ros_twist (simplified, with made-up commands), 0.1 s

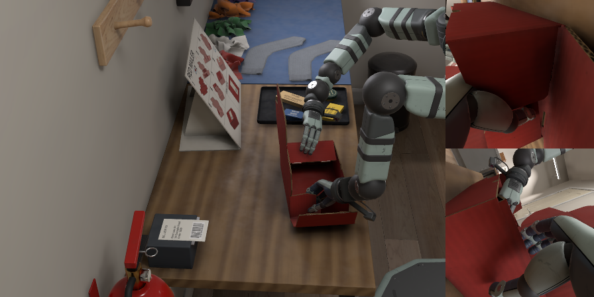R 486 -84 67, 33 50 -80, -5 85 52, 61, tips 12 3 104, 17 77 105, 3 75 105, -10 76 103. L 493 123 25, 67 3 -74, -3 100 1, 0, tips 13 -35 104, 18 -45 106, 4 -44 105, -11 -42 101. Base. Camera 634 1405 1105, 5 -82 -57, -100 -3 -5

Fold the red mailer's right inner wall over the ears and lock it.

right_twist: {linear: {x: -0.003, y: -0.002, z: -0.036}, angular: {x: -0.55, y: -0.35, z: -0.15}}
right_gripper: {position: 0.051}
right_thumb: {thumb_x: 0.000, thumb_y: 0.015, thumb_z: -0.005}
right_index: {index_x: 0.002, index_y: 0.009, index_z: -0.002}
right_middle: {middle_x: 0.002, middle_y: -0.015, middle_z: 0.000}
right_ring: {ring_x: 0.000, ring_y: -0.015, ring_z: 0.000}
left_twist: {linear: {x: 0.000, y: 0.000, z: 0.000}, angular: {x: 0.00, y: 0.00, z: 0.00}}
left_gripper: {position: 0.000}
left_thumb: {thumb_x: 0.000, thumb_y: 0.000, thumb_z: 0.000}
left_index: {index_x: 0.000, index_y: 0.000, index_z: 0.000}
left_middle: {middle_x: 0.000, middle_y: 0.000, middle_z: 0.000}
left_ring: {ring_x: 0.000, ring_y: 0.000, ring_z: 0.000}
cmd_vel: {linear: {x: 0.000, y: 0.000}, angular: {z: 0.00}}
